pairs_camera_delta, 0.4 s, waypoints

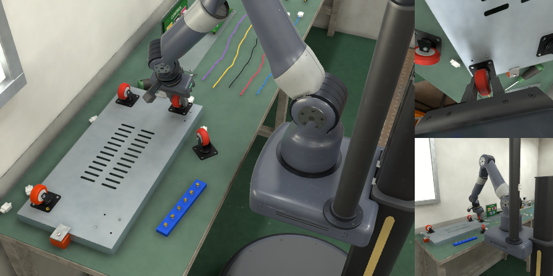R -82 -110 1513, 14 43 89, -92 -27 28, 29. Base. Camera 1049, 0 -71 -70

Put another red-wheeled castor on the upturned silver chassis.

position x=+2 y=+0 z=-1 rotation rx=+0.2 ry=-0.4 rz=-0.8 grip=-29 | base forward=+0 left=+0 turn_left=+0.0
